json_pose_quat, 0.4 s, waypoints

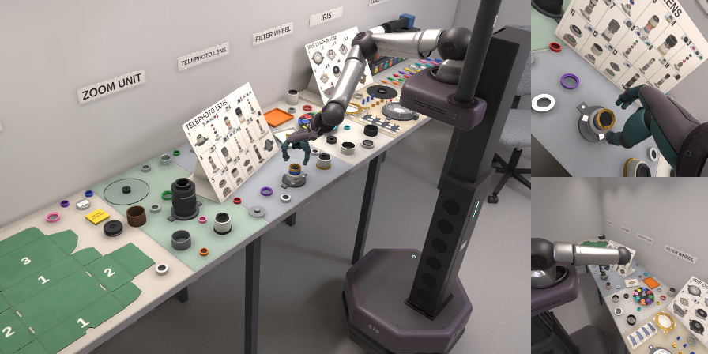R 403 350 87, 1 -1 -100, 95 30 0, 56, tips 16 11 124, 24 82 125, 6 82 126, -10 40 60, -22 40 55. Base. Camera -535 1549 1056, 55 -61 -57, -73 -69 3
{"arm": {"position": [0.403, 0.350, 0.087], "rotation": [0.005, 0.590, 0.807, -0.002], "gripper": 0.056, "thumb": [0.016, 0.011, 0.124], "index": [0.024, 0.082, 0.125], "middle": [0.006, 0.082, 0.126], "ring": [-0.010, 0.040, 0.060], "little": [-0.022, 0.040, 0.055]}, "base": [0.000, 0.000, 0.000]}

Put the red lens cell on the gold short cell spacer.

{"arm": {"position": [0.505, 0.201, 0.085], "rotation": [0.003, 0.726, 0.688, -0.003], "gripper": 0.055, "ring": [-0.010, 0.040, 0.064], "little": [-0.021, 0.039, 0.059]}}
